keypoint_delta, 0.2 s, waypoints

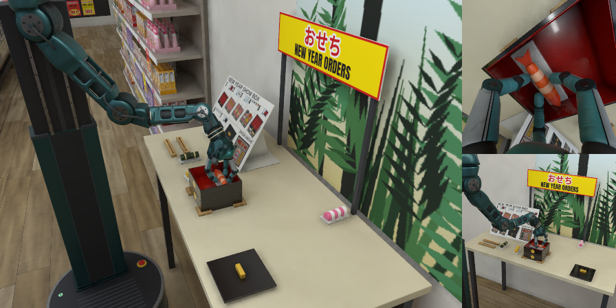R -37 731 1127, 5 100 2, -75 3 66, 37, tips 0 -26 152, 25 15 152, -22 13 152. Base. Camera 810, -1 49 87, 100 2 0

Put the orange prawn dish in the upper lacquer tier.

R481498492537491509532500516t500498500i500500500m498501500 B500500500
